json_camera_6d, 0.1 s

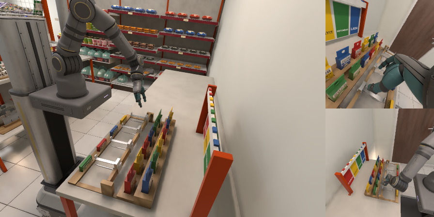R -103 -30 799, 26 88 39, -23 45 -86, 34, tips 13 8 105, 13 71 106, 5 37 62. Base. Camera 1313, 11 -87 -48
{"arm": {"position": [-0.103, -0.030, 0.799], "rotation": [0.938, -0.137, -0.319, -0.228, 0.448, -0.865], "gripper": 0.034, "thumb": [0.013, 0.008, 0.105], "index": [0.013, 0.071, 0.106], "middle": [0.005, 0.037, 0.062]}, "base": [0.000, 0.000, 0.000]}

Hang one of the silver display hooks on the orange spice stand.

{"arm": {"position": [-0.098, -0.013, 0.812], "rotation": [0.860, -0.320, -0.398, -0.228, 0.456, -0.860], "gripper": 0.022, "thumb": [0.013, 0.015, 0.104], "index": [0.013, 0.064, 0.105], "middle": [0.005, 0.037, 0.061]}, "base": [0.000, 0.000, 0.000]}
